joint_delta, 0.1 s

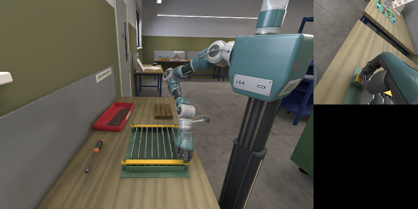R joints 16 64 -72 131 18 -40 25, 274 -96 61, 0 -2 -100, 59 81 -2, 0, tips 15 39 124, 23 52 125, 6 54 124, -10 43 56, -22 41 51. Torso joints 877. Base. Camera 676 290 553, -48 -79 -38, -86 51 2

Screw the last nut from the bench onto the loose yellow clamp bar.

R351432601531279341758500t502513495i498494498m500496498r500500500l501499501 B500500500
